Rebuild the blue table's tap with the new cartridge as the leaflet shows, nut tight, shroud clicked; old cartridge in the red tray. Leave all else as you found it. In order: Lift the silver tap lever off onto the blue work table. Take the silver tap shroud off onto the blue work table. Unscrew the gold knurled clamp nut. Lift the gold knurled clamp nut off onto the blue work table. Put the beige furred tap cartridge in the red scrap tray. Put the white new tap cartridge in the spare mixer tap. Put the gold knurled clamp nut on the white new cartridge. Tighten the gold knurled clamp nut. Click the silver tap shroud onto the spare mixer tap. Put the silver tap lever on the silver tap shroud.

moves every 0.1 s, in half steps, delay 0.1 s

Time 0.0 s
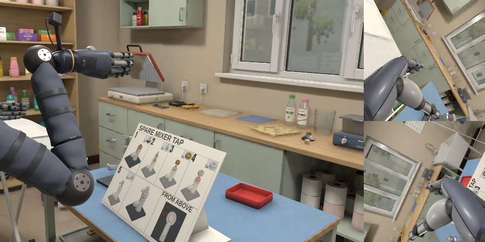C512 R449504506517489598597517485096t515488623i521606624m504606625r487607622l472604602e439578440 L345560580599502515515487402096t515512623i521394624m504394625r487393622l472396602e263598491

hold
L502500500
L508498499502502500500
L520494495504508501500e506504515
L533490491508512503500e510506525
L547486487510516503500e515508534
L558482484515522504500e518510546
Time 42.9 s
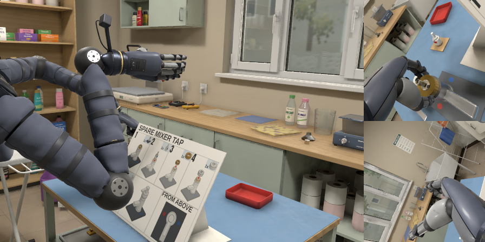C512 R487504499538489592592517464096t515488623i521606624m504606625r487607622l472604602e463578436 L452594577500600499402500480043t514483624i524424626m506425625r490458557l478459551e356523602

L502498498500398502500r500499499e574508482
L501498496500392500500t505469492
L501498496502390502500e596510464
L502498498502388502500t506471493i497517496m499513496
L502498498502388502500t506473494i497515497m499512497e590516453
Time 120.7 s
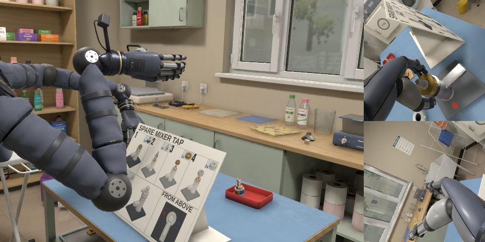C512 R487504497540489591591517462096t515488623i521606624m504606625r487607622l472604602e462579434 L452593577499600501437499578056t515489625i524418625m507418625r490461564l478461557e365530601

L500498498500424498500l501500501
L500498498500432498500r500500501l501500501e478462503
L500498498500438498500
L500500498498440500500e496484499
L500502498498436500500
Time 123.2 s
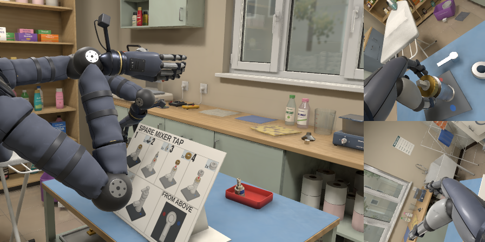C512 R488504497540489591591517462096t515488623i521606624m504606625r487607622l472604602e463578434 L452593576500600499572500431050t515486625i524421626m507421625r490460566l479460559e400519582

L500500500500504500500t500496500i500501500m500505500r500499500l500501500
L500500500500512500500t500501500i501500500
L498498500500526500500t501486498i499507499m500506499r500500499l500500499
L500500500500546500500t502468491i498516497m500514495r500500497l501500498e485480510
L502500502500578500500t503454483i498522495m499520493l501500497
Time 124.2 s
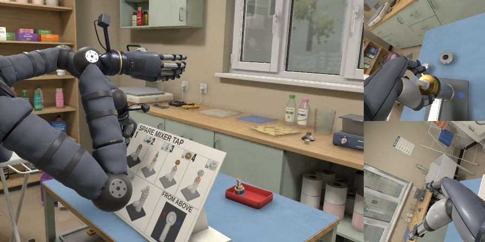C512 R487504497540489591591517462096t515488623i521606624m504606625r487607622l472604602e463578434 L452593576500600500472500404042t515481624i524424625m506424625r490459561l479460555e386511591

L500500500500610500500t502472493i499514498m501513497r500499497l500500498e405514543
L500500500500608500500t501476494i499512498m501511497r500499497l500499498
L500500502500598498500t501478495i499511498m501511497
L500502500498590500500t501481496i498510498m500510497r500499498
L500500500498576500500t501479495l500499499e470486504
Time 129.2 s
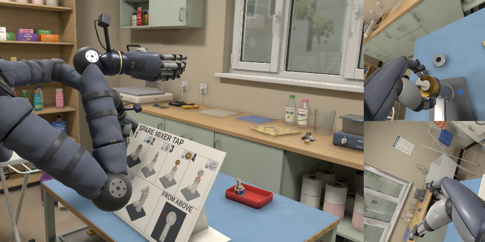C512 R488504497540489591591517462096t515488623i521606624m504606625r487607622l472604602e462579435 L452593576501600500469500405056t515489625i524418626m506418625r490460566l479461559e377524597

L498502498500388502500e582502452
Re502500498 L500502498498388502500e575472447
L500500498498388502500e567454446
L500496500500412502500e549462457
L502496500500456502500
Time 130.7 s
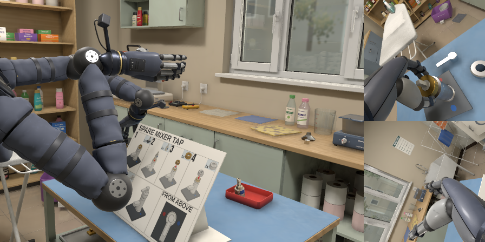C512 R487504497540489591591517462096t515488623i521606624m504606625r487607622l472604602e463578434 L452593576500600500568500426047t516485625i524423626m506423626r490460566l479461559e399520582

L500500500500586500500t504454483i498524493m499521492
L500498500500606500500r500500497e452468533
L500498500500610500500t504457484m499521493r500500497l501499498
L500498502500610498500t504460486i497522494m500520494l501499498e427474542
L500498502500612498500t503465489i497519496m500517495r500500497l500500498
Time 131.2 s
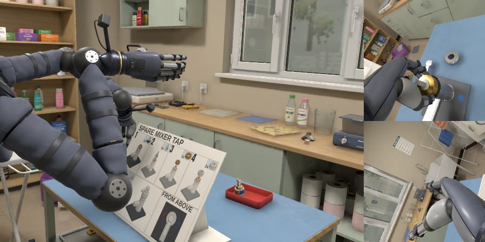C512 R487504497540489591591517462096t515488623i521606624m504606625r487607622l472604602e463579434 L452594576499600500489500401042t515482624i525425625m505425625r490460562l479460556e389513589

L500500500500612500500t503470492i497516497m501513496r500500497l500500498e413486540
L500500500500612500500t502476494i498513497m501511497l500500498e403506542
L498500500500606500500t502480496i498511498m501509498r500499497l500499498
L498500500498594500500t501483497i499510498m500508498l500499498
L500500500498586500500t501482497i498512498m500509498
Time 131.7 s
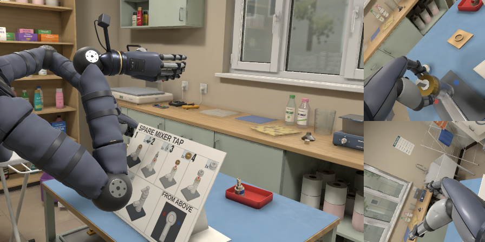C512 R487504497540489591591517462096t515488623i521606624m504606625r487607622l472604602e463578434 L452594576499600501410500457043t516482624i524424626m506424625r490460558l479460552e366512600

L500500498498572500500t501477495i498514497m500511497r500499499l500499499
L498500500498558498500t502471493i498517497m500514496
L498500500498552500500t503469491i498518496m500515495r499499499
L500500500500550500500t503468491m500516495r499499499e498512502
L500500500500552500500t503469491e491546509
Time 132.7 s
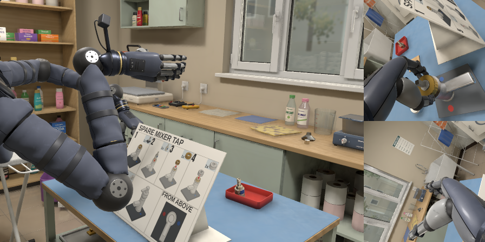C512 R488504497540489591591517462096t515488623i521606624m504606625r487607622l472604602e463579435 L452594576499600501424499565043t516482624i524425625m506424625r490457556l478459551e359525603

L500500500500606500500m501512497
L500500500500610500500t501474494
L500500500500612500500e599508456
L500500500500612500500t501473493m500513496e600492448
L500498500502580500500
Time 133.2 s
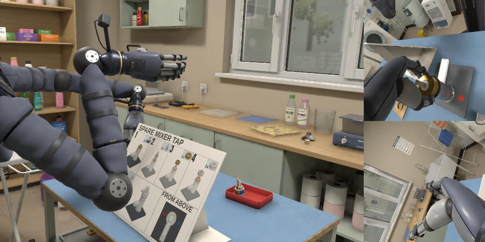C512 R488504497540489591591517462096t515488623i521606624m504606625r487607622l472604602e463578434 L452594576501600499513500599043t515482624i524425626m506424625r490457556l478459551e379534596

L500498500502536502500
hold
Lt501471492i498516496
hold
hold
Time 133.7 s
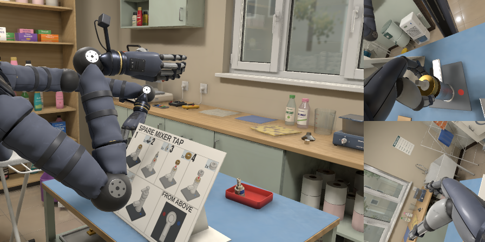C512 R487504497540489591591517462096t515488623i521606624m504606625r487607622l472604602e462578434 L452594576500600500538500593043t515482624i524425625m506424625r490457556l478459551e389533590

Li498516497m500513496
hold
Lm500514496
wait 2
Lt501481496i499511498m500509498
L500498500500498500500t500496500i500503500m500502500
L500498500500496500500t500501500i500499500m500499500
L500498500500492500500t500502500i500497500m500498500
L500498500500480500500t500503500i499496500m500497500
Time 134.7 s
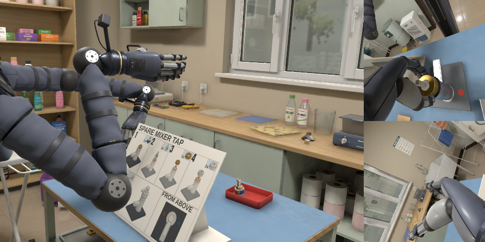C512 R487504497540489591591517462096t515488623i521606624m504606625r487607622l472604602e462578434 L452593576500600500536500593046t515484625i524423626m506423626r490457556l478459551e389533590

L500500500500462500500t500505500i499495500m500495500r500501501l500500501e469494521
L498500500500430500500r500502503l500500503
L498500500500404500500t500502500m500498500r500501503l500501503
L496498501500390498500r500502506l501502506e399488544
L498498500500390498500r500500504l500501503
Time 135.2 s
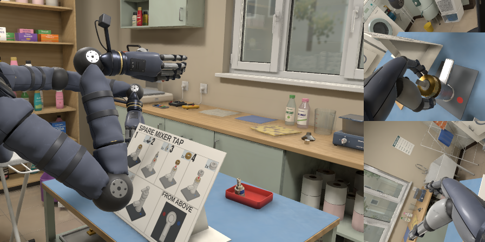C512 R488504497540489591591517462096t515488623i521606624m504606625r487607622l472604602e463579435 L452594576499600501478499597056t515489624i523418626m506418626r490458559l478459554e376533597

L500498498500400498500r500501503l500500503e420474523
Re495498493 L500500498500412498500r500500502l500500502e441464514
L500500498500420498500r500500502
L500500498500430498500r500500502
L500498500500436498500r500500502l501500501
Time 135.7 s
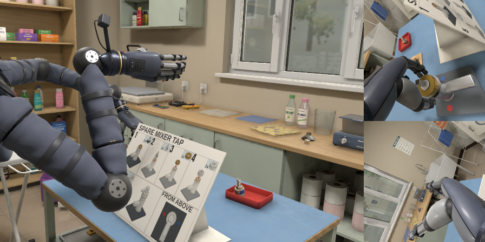C512 R487504497540489591591517462096t515488623i521606624m504606625r487607622l472604602e462578434 L452593576500600501412499547056t515489624i523418626m506418626r490459564l478460558e358525603

L498500500500438500500
L500500498498436500500e496508501
L502500498500432500500l500501501e500532502
L500500500500428500500
L502498502500420500500
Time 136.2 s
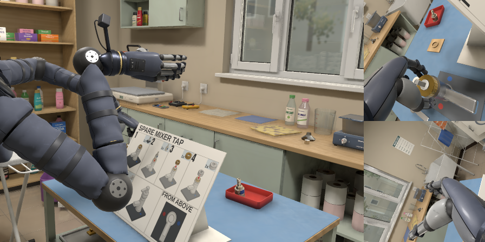C512 R488504497540489591591517462096t515488623i521606624m504606625r487607622l472604602e463578434 L452593576499600500401499489056t515489624i523418626m506418626r490459566l479461560e355524603

L502500500500408500500e553508491
L502500500502398500500
L502498500502392500500e591506473
L502500500500388502500
L500500500500388502500
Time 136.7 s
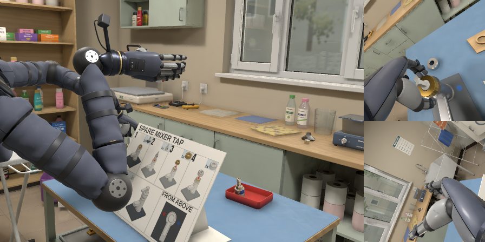C512 R487504497540489591591517462096t515488623i521606624m504606625r487607622l472604602e463578434 L452593576500600499447500415056t515489624i523418626m506418626r490459566l478461560e370527600

L498502498500388502500e589516455
L498502498501388504500e586484452
Re500500500 L500500498501388504500e583458446
L500498498500386502500e575446443
L500498500500404502500e556456452
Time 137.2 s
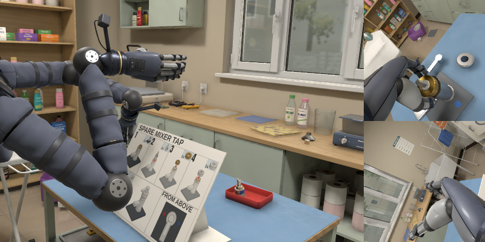C512 R488504497540489591591517462096t515488623i521606624m504606625r487607622l472604602e463578434 L452594576500600500546500411056t515489624i523418626m506418626r490459566l479461560e392526588

L500496500500446502500
L500498500
hold
hold
hold
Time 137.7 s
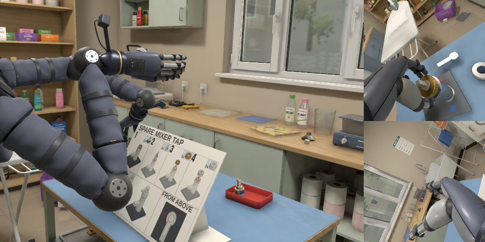C512 R487504497540489591591517462096t515488623i521606624m504606625r487607622l472604602e463578434 L452593577500600500573500432056t515489624i523418626m506418626r490459566l479461560e400520582

hold
hold
hold
Lt500493500i500506500m500505500e500488498
L500500498t500490500i500510500
L500500498500504500500t500495500i500506500m500505500e503486495
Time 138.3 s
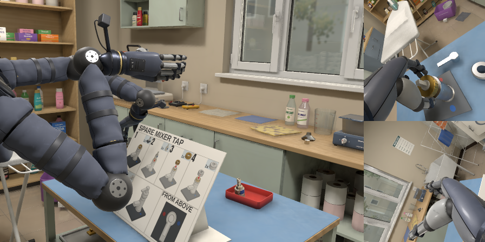C512 R487504497540489591591517462096t515488623i521606624m504606625r487607622l472604602e463578434 L452593576500600500573500431054t515488625i523419626m506419626r490459566l479461560e400520582

L500500500500508500500t500501500i500501500m500506500e500486498
L500500500500520500500t500492499i500506499m500504499l500500499e494486503
L500500500500538500500t502474494i499515497m500512496r500500498l501499498
L500500500500570500500t504458486i498522494m500518493r500500497l501500497
L500500500500598500500t504456483i498524493m500521492l501499497
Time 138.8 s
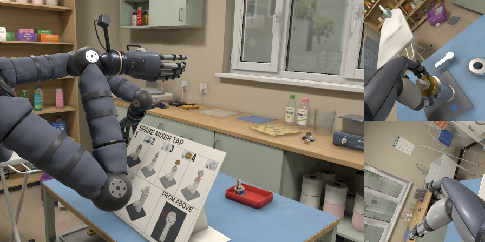C512 R487504497540489591591517462096t515488623i521606624m504606625r487607622l472604602e462578434 L452594576500600500561500421044t515483624i524424626m506424625r490459565l479461559e399516582

L500498500500610498500t504456483i498524493r500500497
L500498500500610498500t504458485i497523494m500520493r500500497l501500498
L502498500500610500500t504462487i497521495m499519494l500500498e423476543
L502500500500610500500t504468490i497518496m499516495r500500497l500500498
L500500500500610500500t503473493i498515497m500512497l500500498
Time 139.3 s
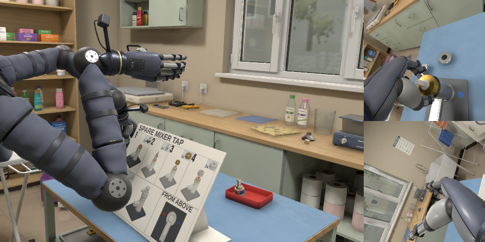C512 R487504497540489591591517462096t515488623i521606624m504606625r487607622l472604602e463578434 L452594576500600500469500405042t514482624i524425625m506425625r490460561l479461555e383510592

L500500498500608500500t502479496i498512498m501509498r500499497l500499498e405524541
L500500498500598500500t502482496i499511498m501508498l500499498
L500500498498590500500t502483497i499510498r500499498l500499498
L500500498498582500500t502482496i499511498
L500500498500568498500t502475494i498514497m500512497r499499499l500499499
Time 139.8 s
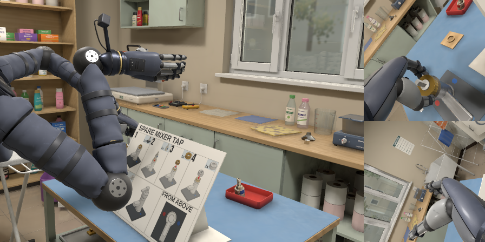C512 R487504497540489591591517462096t515488623i521606624m504606625r487607622l472604602e463578434 L452594576499600500405499470044t515483624i524424625m506424625r490459557l479459552e362513601

L500500498500556498500t503467490i498518496m500515495
L500500498500550500500t504464489i498519496m500517495r499499499
L500500500500550500500r500499499e493520505
L502500500500554500500e491552509
L500500500500558500500t503468491i498517496m500514496e495568509
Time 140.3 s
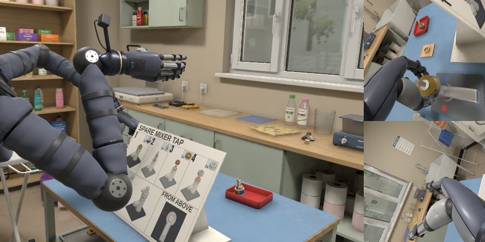C512 R487504497540489591591517462096t515488623i521606624m504606625r487607622l472604602e463578434 L452594576500600501403500524043t515482624i524425625m506425625r490458556l478458551e359513601

L500500498500562500500t502476495i498513498m500510498r500499499l500500499e501572506
L500500498500568500500t501481496i498510498m500508498e516570498
L500500498500584500500t501483496m501507498e539562491
L500500498500600500500t501483497i499510498m501507498
L500500500500608500500t501482497
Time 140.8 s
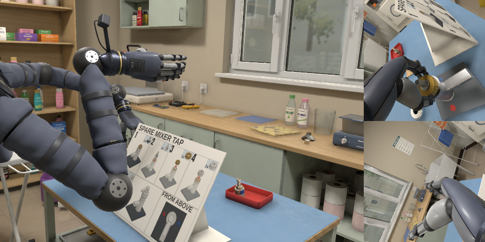C512 R487504497540489591591517462096t515488623i521606624m504606625r487607622l472604602e463579434 L452594576500600501435499576044t515483624i524424626m506424625r490457555l478458550e362530602

L500500500500612500500t502474494i499514497m500511497r500500501l501500501
L500500498502614500500t503467491i498517496m500514496e607498453
L500500498502602500500t503464489i497519496m500516495
L500498500502562502500e558488468
hold
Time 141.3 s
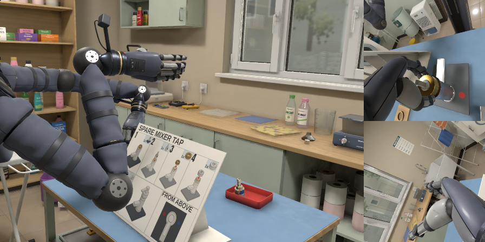C512 R488504497540489591591517462096t515488623i521606624m504606625r487607622l472604602e463578435 L452594576501600499528500596043t516483624i524425625m506425625r490457556l478458551e386534592

L498498500502504502500t502466490i498518496m500514496
Lt501468491i498517496m500513496
Lt501471493i498515497m500512497
Lt501480496i499510498m500508498
Lt500494500i500503500m500502500
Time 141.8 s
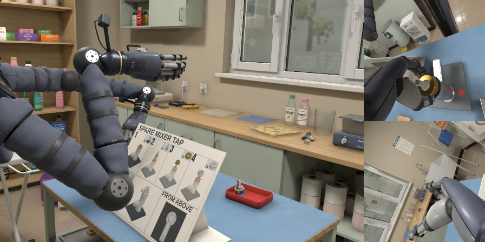C512 R488504497540489591591517462096t515488623i521606624m504606625r487607622l472604602e463578435 L452594576500600500537500593043t515483624i524425626m506425625r490457556l478458551e389533590

L500500500500498500500t500501500i500499500m500499500
L500500500500496500500t500502500i500498500m500498500
L500500500500492500500t500503500i499497500m500497500
L500500500500478500500t501504500i499496500m500496500
L498500500502458500500t500505500i500494500m500495500r500500503l500502504
L498500502502428500500t500502500i500496500r500502506l500501503e432498536
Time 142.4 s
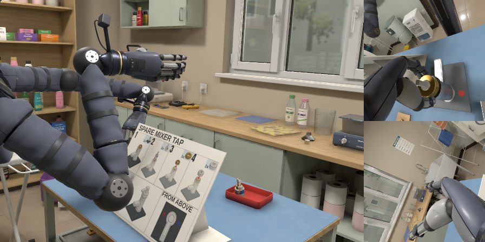C512 R488504497540489591591517462096t515488623i521606624m504606625r487607622l472604602e463579435 L452594576500600500529500596051t515487625i524422626m506421626r490457556l478458551e387533591

L498500502500402498500i500498500m500498500r500504505l501502506
L498500500500390498500t500499500r500502505l501501504e401484542
L498500500500390498500r500500502l501501504
L500496498498402498500t500499500r500500502l500500502e420474523
Re500500498 L500498498500414498500r500500502l500500502e443464514
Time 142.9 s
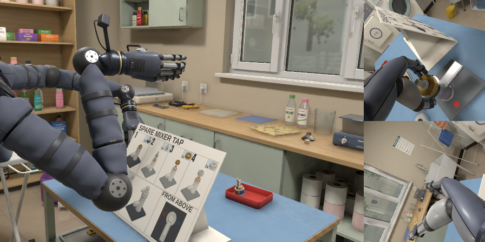C512 R487504497540489591591517462096t515488623i521606624m504606625r487607622l472604602e463579434 L452594577499600501447498585056t515489625i524418626m506418626r490460563l479461558e366530601

L500500498500422498500
L500500498500430498500r500500502
L500500498500436500500
L500498500498438500500
L500500498498434500500e490514503
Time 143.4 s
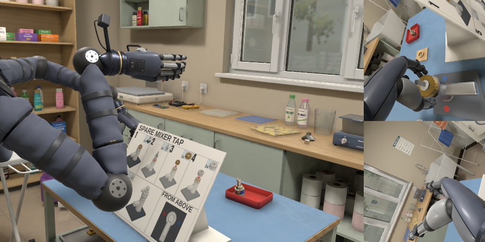C512 R487504497540489591591517462096t515488623i521606624m504606625r487607622l472604602e463578434 L452594576499600501405499530056t515489625i524418626m506418626r490460566l479461560e356522603

L500500500500428500500
L500500502502424500500
L502498500502416500500
L502500500500402500500
L504500499500392500500
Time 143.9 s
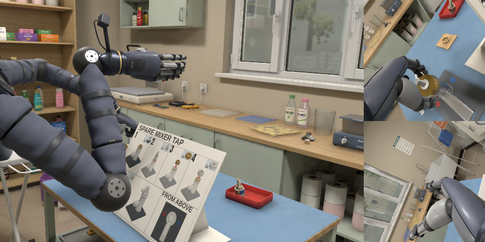C512 R487504497540489591591517462096t515488623i521606624m504606625r487607622l472604602e462578434 L452594576499600500407499464056t515489625i524418626m506418626r490460566l479461560e359526603

L502500500502388500500e595512471
L500500500502388502500
L500500500500388502500e595516457
L500500498501388504500e588508453
L498502498501388504500e586478450
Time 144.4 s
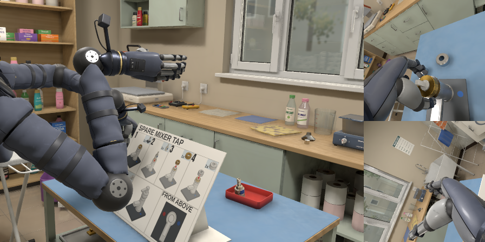C512 R488504497540489591591517462096t515488623i521606624m504606625r487607622l472604602e463578434 L452594576501600499481499402056t515489625i524418626m506418626r490460566l479461560e381530595

Re502500502 L498502498501388504500e579454447
L500498500500386502500e567446446
L500496498500414502500e545462459
L500496498500460502500
hold
